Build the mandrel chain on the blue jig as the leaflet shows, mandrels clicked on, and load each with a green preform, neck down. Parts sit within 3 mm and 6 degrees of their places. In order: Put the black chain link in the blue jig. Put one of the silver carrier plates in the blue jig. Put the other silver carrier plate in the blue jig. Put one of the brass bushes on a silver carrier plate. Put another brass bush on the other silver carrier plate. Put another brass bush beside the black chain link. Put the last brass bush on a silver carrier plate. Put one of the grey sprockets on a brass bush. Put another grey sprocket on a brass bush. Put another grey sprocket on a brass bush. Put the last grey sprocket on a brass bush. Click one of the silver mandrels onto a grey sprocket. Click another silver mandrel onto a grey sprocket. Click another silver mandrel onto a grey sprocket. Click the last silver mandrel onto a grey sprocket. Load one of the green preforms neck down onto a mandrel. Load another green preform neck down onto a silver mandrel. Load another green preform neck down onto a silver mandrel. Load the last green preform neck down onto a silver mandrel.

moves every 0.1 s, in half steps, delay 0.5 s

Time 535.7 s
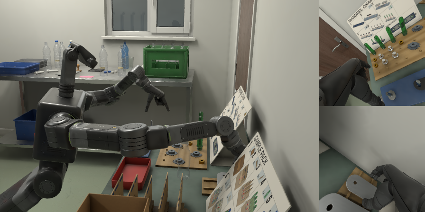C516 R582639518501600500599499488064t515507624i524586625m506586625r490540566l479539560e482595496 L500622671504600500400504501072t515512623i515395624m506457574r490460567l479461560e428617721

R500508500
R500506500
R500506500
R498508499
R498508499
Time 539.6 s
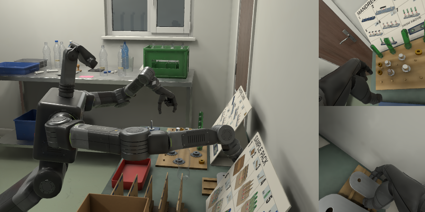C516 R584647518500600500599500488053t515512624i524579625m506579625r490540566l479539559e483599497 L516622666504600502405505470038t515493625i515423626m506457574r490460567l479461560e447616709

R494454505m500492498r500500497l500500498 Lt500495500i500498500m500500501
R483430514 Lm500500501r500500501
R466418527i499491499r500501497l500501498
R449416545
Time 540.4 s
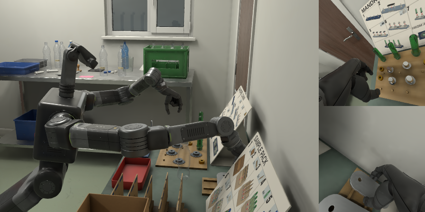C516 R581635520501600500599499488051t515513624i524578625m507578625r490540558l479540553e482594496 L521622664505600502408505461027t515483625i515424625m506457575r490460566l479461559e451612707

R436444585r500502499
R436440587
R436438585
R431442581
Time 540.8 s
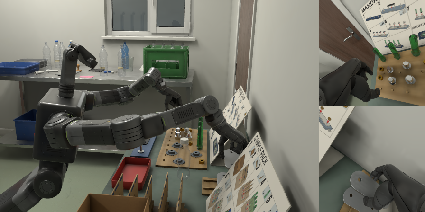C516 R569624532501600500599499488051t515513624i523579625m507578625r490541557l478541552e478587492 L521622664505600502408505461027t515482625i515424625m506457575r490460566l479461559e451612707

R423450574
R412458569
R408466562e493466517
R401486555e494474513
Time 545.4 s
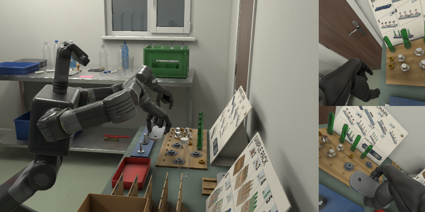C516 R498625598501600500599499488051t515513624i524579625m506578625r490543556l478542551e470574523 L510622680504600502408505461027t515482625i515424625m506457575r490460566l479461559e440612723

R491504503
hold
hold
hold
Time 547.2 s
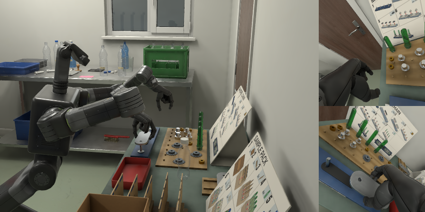C516 R485636609499600497599500489051t515513624i524579625m506578625r490543556l478542551e475576537 L510622680504600502408505461027t515482625i515424625m506457575r490460566l479461559e440612723

R499508497
R498508499
R498508499
R499510497
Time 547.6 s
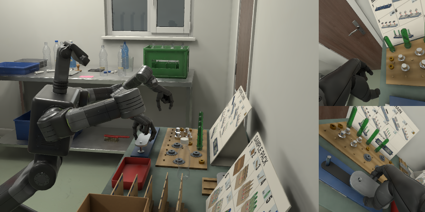C516 R485638609500600497599500489051t515513624i524579625m506578625r490543556l478542551e476577537 L510622680504600502408505461027t515482625i515424625m506457575r490460566l479461559e440612723

R499508497
R499508497
R499508497
R499508497
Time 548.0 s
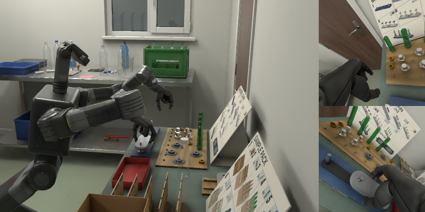C516 R485641610500600497599500489051t515513624i524579625m506578625r490543556l478542551e476578538 L510622680504600502408505461027t515482625i515424625m506457575r490460566l479461559e440612723

R499508497
R499508497
R499508497
R499504497
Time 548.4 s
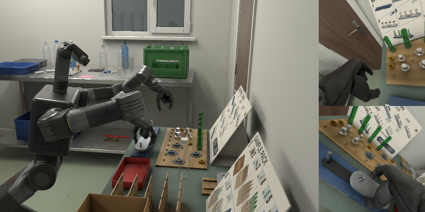C516 R485643609500600497599500489051t515513624i524579625m506578625r490543556l478542551e477580538 L510622680504600502408505461027t515482625i515424625m506457575r490460566l479461559e440612723

hold
hold
R499500497t500510499i500495499m500496499
R499502497t499500500i500499500m500499500
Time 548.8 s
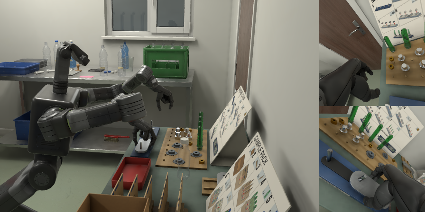C516 R485645609499600497599500489051t515513624i524579625m506578625r490543556l478542551e477581538 L510622681504600502408505461027t515482625i515424625m506457575r490460566l479461559e440612723

Rt500499500i500501500m500501500
R498496499t500499500i500502500m500502500
R498472499t500499500i500503500m500503500e493476496
R501442496t500498500i500503500m500503500e488466492
R518424489501500498500t500493500i500508500m500509500r500498503l500499503e483466474
R538430478t500491500i500510500m500511500r500499503e481474465
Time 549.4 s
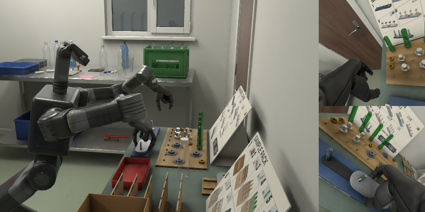C516 R485646609500600497599500489054t515510624i524579625m506579625r490543556l478542551e477581538 L510622680504600502408505461027t515482625i515424625m506457575r490460566l479461559e440612723

R569450465t500494500m500508500r500498506l501498506
R591474455r500499504l501499503
R603492446
R601500443r500500502l500500502
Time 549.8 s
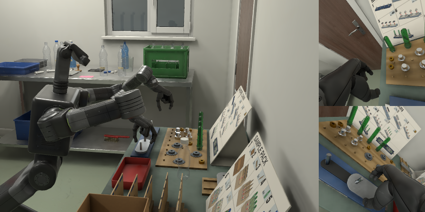C516 R486637609500600497599500489062t515507624i524584625m506584625r490543556l478541551e475576536 L510622681504600502408505461027t515482625i515424625m506457575r490460566l479461559e440612723

R600502441503502499500r500500502l500500503
R596502440r500500502l500500502
R596504433r500500502l501500502
R591506428
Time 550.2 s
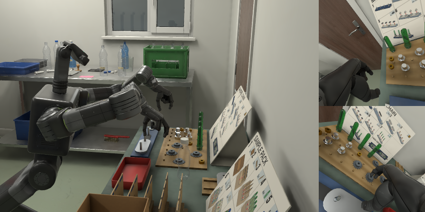C516 R503631601500600497599500489076t515501624i524592625m506592625r490541562l478539556e472576525 L510622680504600502408505461027t515482625i515424625m506457575r490460566l479461559e439612723

R587506422
R580506418r500499501
R571504411
R567504406503502499500
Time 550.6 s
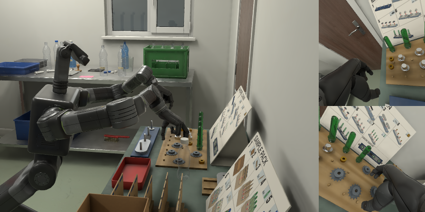C516 R524632588499600498599500489076t515501624i524592625m506592625r490541564l478539559e471581517 L510622680504600502408505461027t515482625i515424625m506457575r490460566l479461559e439612723

R560506401
R554506399e484512472
R549506394
R546504393
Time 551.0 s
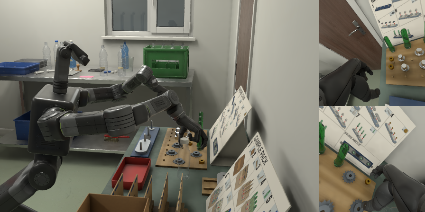C516 R541633572500600498599500489076t515501624i524592625m506592625r490540566l479539560e469586511 L510622680504600502408505461027t515482625i515424625m506457575r490460566l479461559e439612723

R541506393501500498500
R541508395
R535512406
R527514420501502498500
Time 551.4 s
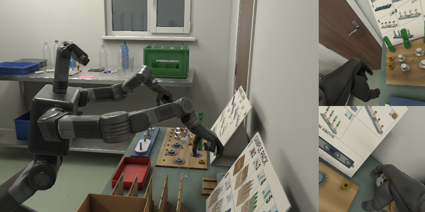C516 R553635551500600499599500488076t515501624i524592625m506592625r490540566l479539560e465589505 L510622680504600502408505461027t515482625i515424625m506457575r490460566l479461559e439612723

R514508454
hold
hold
R497496503
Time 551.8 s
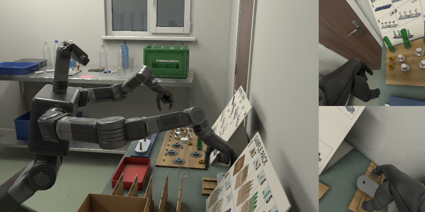C516 R562637529500600500599500488076t515501624i524592625m506592625r490540566l479539560e464592502 L510622680504600502408505461027t515482625i515424625m506457575r490460566l479461559e439612723

hold
hold
hold
R497496503
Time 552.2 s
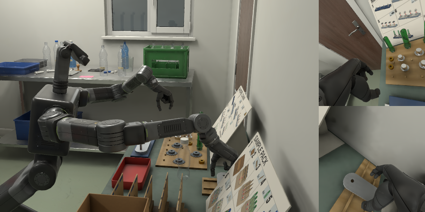C516 R564639523500600500599500487076t515501624i524592625m506592625r490540566l479539560e464594502 L510622680504600502408505461027t515482625i515424625m506457575r490460566l479461559e439612723

R496496505
hold
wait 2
R497516501t500506500i499494500m500495500 L503502499500510500500
R497534501 L507506498500522500500
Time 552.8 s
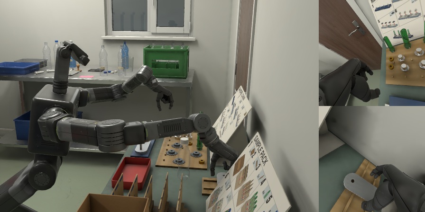C516 R564639524501600500599499487076t515501624i524592625m506592625r490540566l479539560e464594502 L510622680504600502408505461027t515482625i515424625m506457575r490460566l479461559e439612723

R497542501t500506500i500494500m500495500 L511508499500528500500
R497532501t500505500i500494500m500495500 L511508499500528500500
R497516501t500505500i500494500m500495500 L509508497500528500500
Rt500505500i500495500m500495500 L509506497498528499500
Rt500504500i500500501m500495500 L509506499498528499500
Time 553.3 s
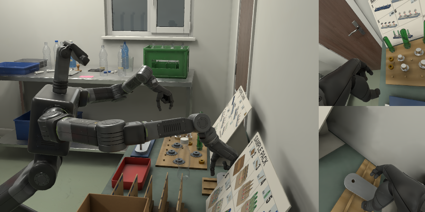C516 R564639524501600500599499487073t515503624i524590625m506591625r490540566l479539560e464594502 L510622680504600502407505463027t515482625i515424625m506457575r490460566l479461559e439612723

Rt500499500i500501500m500495500 L509508499499526502500
Rt500501500i500499500m500499500 L511508497499526502500
Rt501508499i500496499m500497499r500500499l500500499 L511506497500528500500
Rt501515499i500493500m500495499r500500497l500500497 L509508497500528500500
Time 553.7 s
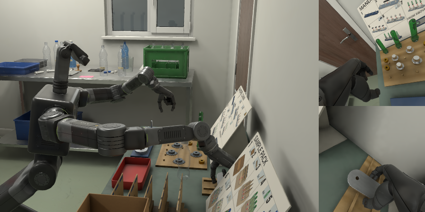C516 R564647524501600500599499487057t515511624i524581625m506583625r490540566l479539560e464597501 L513624679504600501401504485027t515482625i515424625m506457575r490460566l479461559e437614724

Rt501519498i499492499m500493498 L509508499500526500500
Rt501517498i499492499m500492498r500500497l501500497 L509508497500526500500
R498492499t501518498i499490499m500490498r500500497 L509508497500528500500
R498472499r500500497l501501498 L509506497500528500500
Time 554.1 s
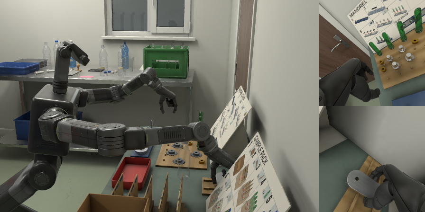C516 R564647524501600500599499487055t515511624i524581625m506580625r490540566l479539560e464597501 L515626679503600500400503502027t515482625i515424625m506457575r490460566l479461559e436615725

R496452507r500500497l500500498 L509506499500526500500
R482450536 L509506499500526500500
R468464570499498502500m500491498r500501497l500500498 L509508499500526500500
R459472592501498504500e505474512 L509508497500528500500
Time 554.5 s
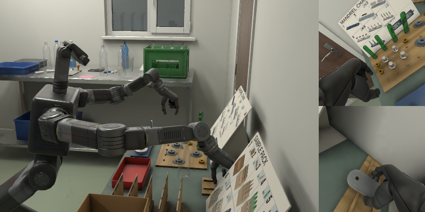C516 R564647524501600500599499487051t515514624i524580625m506580625r490540563l479539557e464597501 L518628678503600500402503521027t515482625i515424625m506457575r490460566l479461559e436617725

R457474600501500504500 L511508497500528500500
R454476603500500506500r499501499l500501499 L511508497500528500500
R452476600500500508500 L509506497500528500500
R450476600501500509500 L509506497500528500500
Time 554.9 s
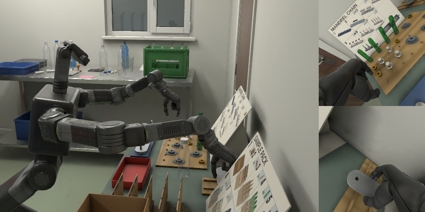C516 R563640526501600500599499487051t515513625i524579625m506579625r490540559l479540554e464594501 L520630677502600500408502540027t515482625i515424625m506457575r490460566l479461559e437618723

R450480600501500509500r500501499l500501499 L509506497500526500500
R448482599501500509500 L509508497500526500500
R447482597501500509500 L509508497500526500500
R443482596502500507500 L510506495500528500500
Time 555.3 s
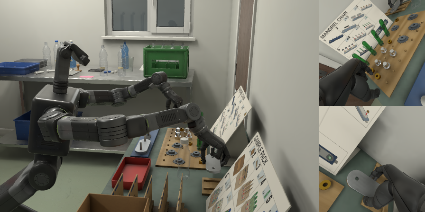C516 R553635548497600500599503488051t515513625i524579625m507579625r490541557l478540552e466588505 L523632676502600499420502559027t515482625i515424625m506457575r490460566l479461559e441619720

R441486595502500507500e518476550 L509506497502528501500
R440490592 L508508496502528501500
R438492592 L508508496500526500500
R434492591 L509506497500526500500
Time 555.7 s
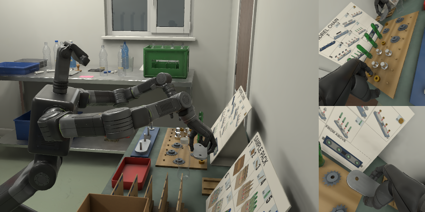C516 R544632566492600501599508488051t515513625i524579625m507579625r490542556l478542551e469586511 L525634676501600499431502572027t515482625i515424625m506457575r490460566l479461559e443619718

R432494592499500497500 L510508495500528500500
R431496589499500496500 L510510495502528501500
R433498588500500494500 L508510496502526501500
R433498588500500494500 L506510495502524501500
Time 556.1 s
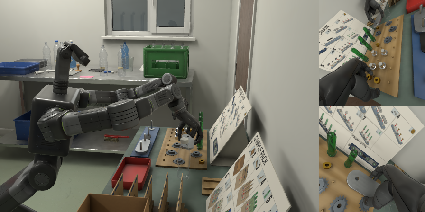C516 R531630588487599502598513488051t515513625i524579625m507579625r490542556l478542551e473580522 L528636675500600499448501586027t515482625i515424625m506457575r490460566l479461559e449617712

R432498590500500494500 L506512495500522500500
R436496591500500492500 L503508499
R438494594499498491500
R441492597498500493500 L496498499
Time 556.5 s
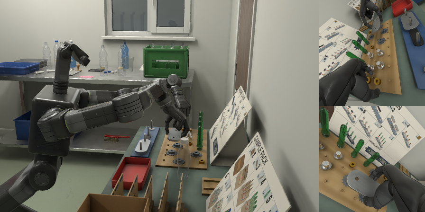C516 R517629607490599501599510487051t515513625i524579625m507579625r490542556l478542551e475577535 L530639674500600499466500594027t515482625i515424625m506457575r490460566l479461559e454615705

R447492599500500494500
R450496600502500494500e487508603
R455500597e485520602
R465514581501500498500e486530586
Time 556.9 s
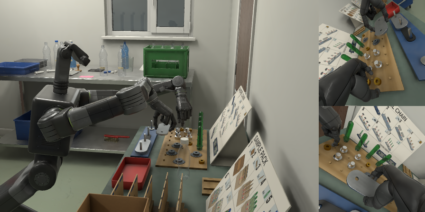C516 R506630624495600501599506487051t515513625i524579625m507579625r490542556l478542551e476575547 L532641674500600499478501597027t515482625i515424625m506457575r490460566l479461559e456613702

R475524561e486524567
R486518531e493518537
R493504510e496504513
Re500502500
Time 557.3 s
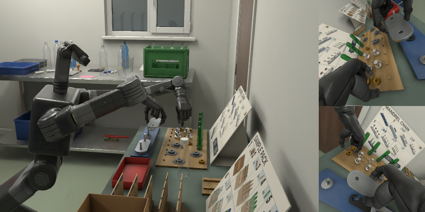C516 R495629644500600500599500488051t515513625i524579625m507579625r490542556l478542551e474574568 L531641674500600499478501597027t515482625i515424625m506457575r490460566l479461559e456613702

Rt500519497m499492499r500501500
R499496497
hold
hold
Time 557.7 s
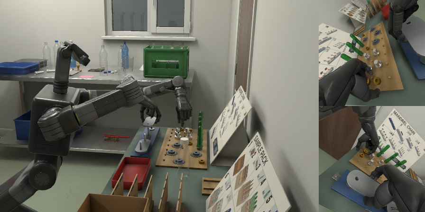C516 R490633658500600500599500487051t515513625i524579625m507579625r490542556l478542551e471578582 L532641674500600499477501597027t515482625i515424625m506457575r490460566l479461559e456614702

hold
R498496493
hold
hold
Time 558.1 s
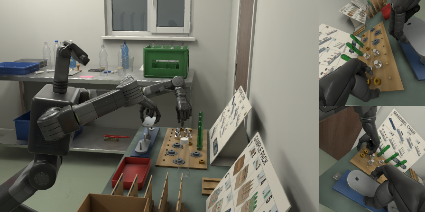C516 R490633658500600500599500488051t514513624i524579625m506580626r490543556l478542551e471578582 L531641674500600499477500597027t515482625i515424625m506457575r490460566l479461559e456613702

hold
R501498498
R502498501500502500500
R504500501
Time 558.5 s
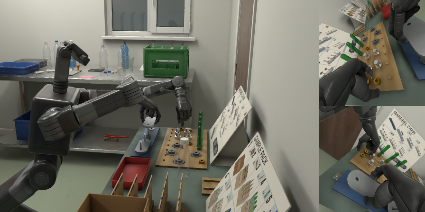C516 R490633658500600500599500488051t514514624i524579625m506580626r490543556l478542551e471578582 L532641674500600499477500597027t515482625i515424625m506457575r490460566l479461559e456613701

R502504501500502500500
R499506497
R499508497
R499508497
R499508497
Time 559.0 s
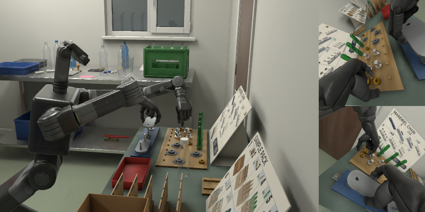C516 R490633658500600500599500487051t514514624i524579625m506580626r490543556l478542551e471578582 L532641674500600499477500597027t515482625i515424625m506457575r490460566l479461559e456613702

R499508497
R499508497t502518497m500491498e503512503
R499508497e506520500
R499508497e508528500
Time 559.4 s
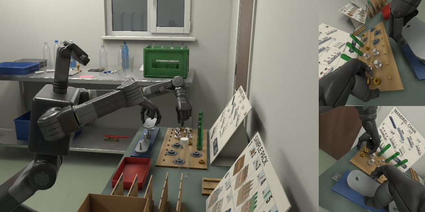C516 R491635658500600500599500486051t514513624i524579625m506580626r490543556l478542551e472579582 L531641674500600499477500597027t515482625i515424625m506457575r490460566l479461559e456613702

R499506497e506522502
R499508497e504516501
R499508497
R499508497
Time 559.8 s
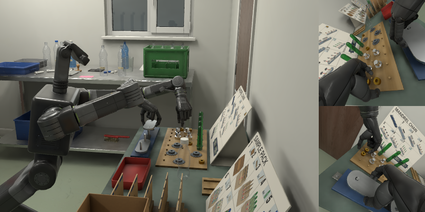C516 R491637658500600500599500486051t514513624i524579625m506580626r490543556l478542551e472581583 L531641674500600499477500597027t515482625i515424625m506457575r490460566l479461559e456613702

R499508497
R499508497
R499508497
R499508497
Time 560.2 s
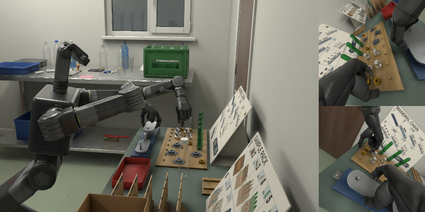C516 R491639658500600500599500486051t514513624i524579625m506579625r490543556l478542551e473585582 L531641674500600499477500597027t515482625i515424625m506457575r490460566l479461559e456613702

R499508497
R499508497
R499508497
R499508497e503518503
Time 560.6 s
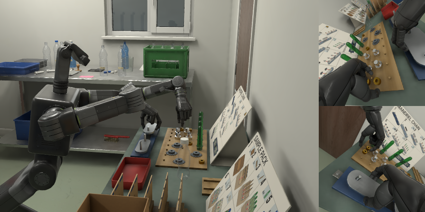C516 R491642658500600500599500486051t514513624i524579625m506579625r490543556l478542551e473586583 L531641674500600499477500597027t515482625i515424625m506457575r490460566l479461559e456613702

R499508497e503520503
Re503518503
hold
hold
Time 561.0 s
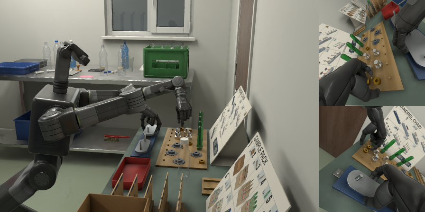C516 R491644658500600500599500486051t514513624i524579625m506579625r490543556l478542551e474587583 L531641674500600499477500597027t515482625i515424625m506457575r490460566l479461559e456613702

hold
hold
R499500497t501510499i500496499m500496499
R499502497t500499500i500499500m500499500
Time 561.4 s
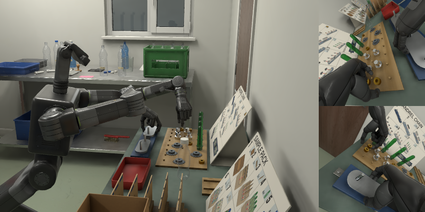C516 R491646658500600500599500486051t514513624i524579625m506579625r490543556l478542551e474590583 L531641674500600499477500597027t515482625i515424625m506457575r490460566l479461559e456614702

Ri500501500m500501500
R498496499t500499500i500502500m500502500
R498470499t500499500i500503500m500503500
R499444497t500498500i500503500m500503500
R507436490t500496500i500505500m500505500r500499502l501498502
R518444483r500498506l501497503
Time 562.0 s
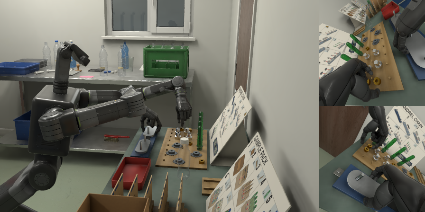C516 R491646658500600500599500486053t514511624i524579625m506580625r490543556l478542551e474590583 L531641674500600499477500597027t515482625i515424625m506457575r490460566l479461559e456613702

R528456477t501498500r500499505l500498505
R529466475r500499503
R518480483r500500502l501500503
Rr500500502l501500502
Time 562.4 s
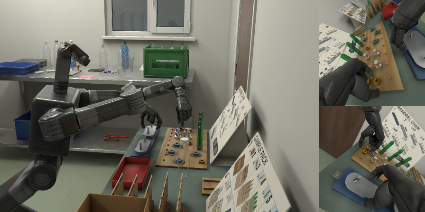C516 R491639658500600500599500486059t514509624i524583625m506583625r490543556l478542551e474588582 L532641674500600499477500597027t515482625i515424625m506457575r490460566l479461559e456614702

Rr500500502
Rr500500502l500500502
Rr500500502
Ri500501500m500499500
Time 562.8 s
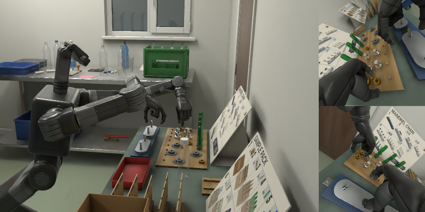C516 R497631654500600500599500486064t515507624i524586625m506586625r490541562l478539557e475583577 L532641674500600499477500597027t515482625i515424625m506457575r490460566l479461559e456614702

Rt500496501i498506501m499489498
Rt500489500i495513500m499467479
Rt500484499i493516499m500462461r500499501
Rt500486498i494512498m501474459
hold
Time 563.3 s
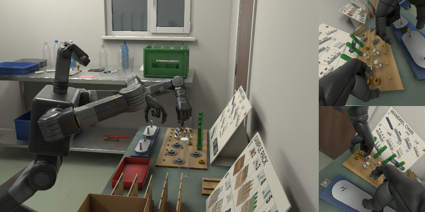C516 R497631654500600500599500486064t515507624i524586625m506586625r490541565l479539559e475583577 L531641674500600499477500597027t515482625i515424625m506457575r490460566l479461559e456614702

hold
Rm500500494
hold
R506498494t500510501i499495501
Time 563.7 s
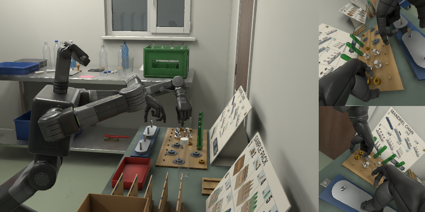C516 R497631654500600500599500486068t515493624i518603625m505548594r490540566l479539559e475583577 L531641674500600499477500597027t515482625i515424625m506457575r490460566l479461559e456614702

R520502483500502500500t500516501i499489501
R534504471500504500500t500515501i500488501
R547506462500506500500t500513500i500491499
R555506458501506498500t500513500i500490500
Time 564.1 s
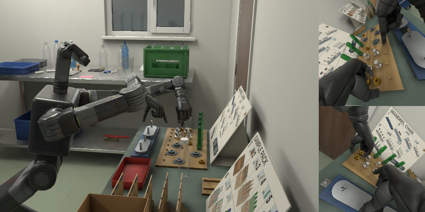C516 R497631654500600500599500486072t515488623i516605624m506543577r490540566l479539559e475583577 L531641674500600499477500597027t515482625i515424625m506457575r490460566l479461559e456614702

R558508455501506498500t500512500i500488500
R556508454500506500500t500505500i500488500
R558508455500508500500t500503500i500496500
R558508455500508500500t500499500i500499500
